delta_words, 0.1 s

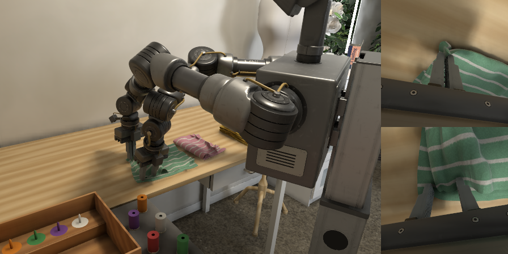R -128 596 977, -17 97 19, 74 0 67, 39. L -207 584 1094, 0 100 0, 71 0 70, 4. Base. Camera 1392, 1 39 92, 100 -4 0

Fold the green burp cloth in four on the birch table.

R right 2 down 4 away 3 tipaway 0 close 10 L away 1 open 2
